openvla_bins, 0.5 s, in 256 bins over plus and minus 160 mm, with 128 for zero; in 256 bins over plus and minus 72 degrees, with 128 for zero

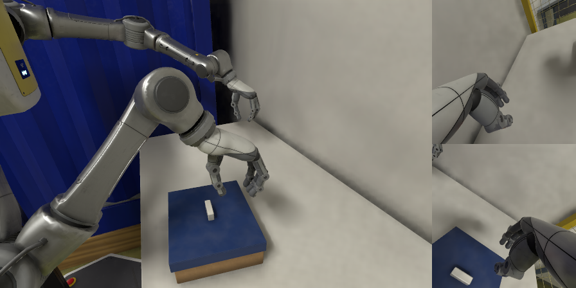R 39 87 447, 7 89 45, 98 -15 15, 40, tips 14 23 134, 25 79 135, 6 79 135, -11 79 131. L 113 -107 856, 6 89 45, -92 -12 37, 26, tips 15 -30 134, 25 -72 135, 7 -72 135, -11 -72 131. Base. Camera 456, -6 -89 -45

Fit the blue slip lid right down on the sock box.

153 115 109 128 128 128 99 128 128 128 128 128 128 128 128 128 128 128 128 128 128 128 128 128 128 64 128 128 128 128 128 128 128 128 128 128 128 128 128 128 128
